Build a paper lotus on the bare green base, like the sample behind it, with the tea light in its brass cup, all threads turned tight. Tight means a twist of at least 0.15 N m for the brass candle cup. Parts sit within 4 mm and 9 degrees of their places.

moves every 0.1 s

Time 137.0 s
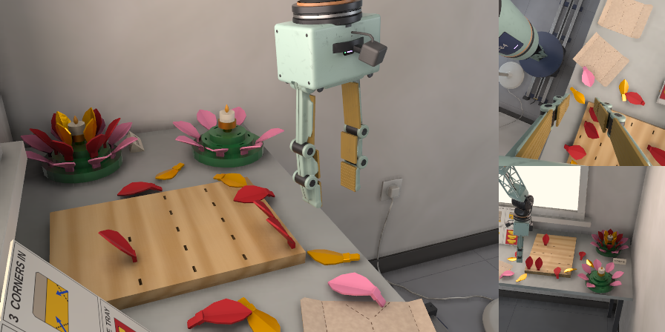C529 R535593397510599495416506446064e599415404

R510508476495483499500
R510518477495483499500
R508529478495483499500
R507538482496485499500
R506540487496488500500
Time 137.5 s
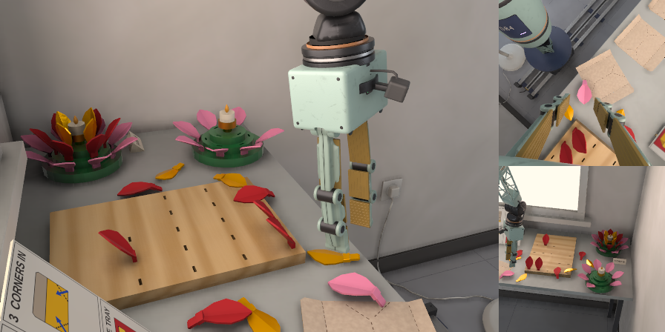C529 R541605384515599493442503419064e590421397

R503532491497492501500
R502520496498495501500
R501508498
hold
hold
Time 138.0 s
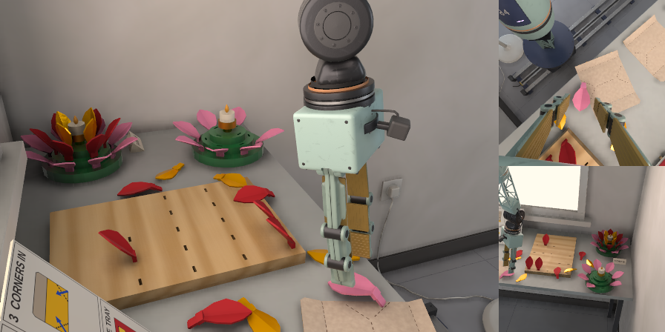C529 R542615381515599492449501414064e582426395

hold
R500500500
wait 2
R499504501
R498509502
R499516501
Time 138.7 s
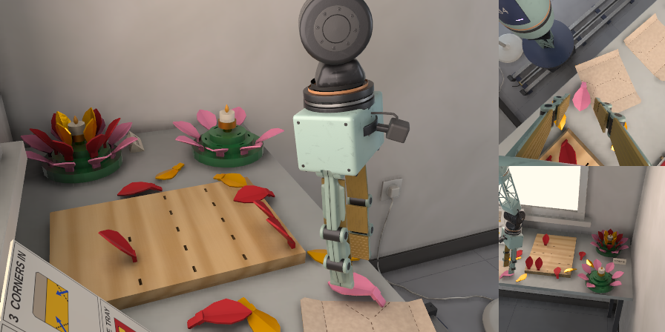C529 R542617382515599491449500414064e581428396

R502518499
R503515498
R502510499
hold
R500501500
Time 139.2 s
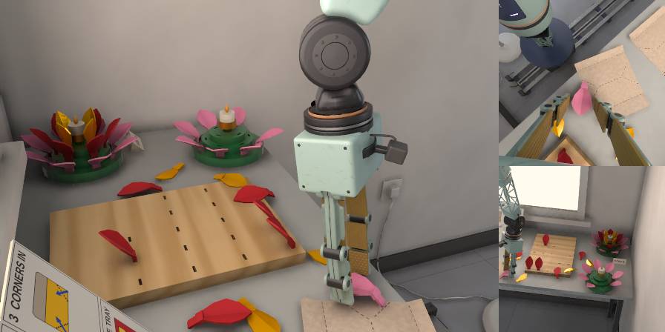C529 R542624381515599491449500414064e575432395

hold
R500500500500500500489
hold
hold
hold
